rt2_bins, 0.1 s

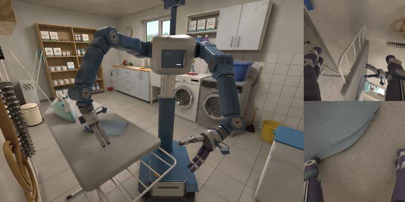R 569 -405 897, -10 15 -98, 74 68 3, 126, tips 0 -81 143, 12 89 139, -12 89 139. L 719 -2 913, 35 -85 -40, 15 -37 92, 126, tips 0 76 146, 12 -74 147, -12 -74 147. Camera 1152 -136 1296, -94 -1 -34, -1 100 0

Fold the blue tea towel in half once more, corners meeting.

0 128 128 128 128 128 128 0 128 128 128 128 128 128 128 128 128 128 128 128 128 128 128 0 128 128 128 128 128 128 128 128 128
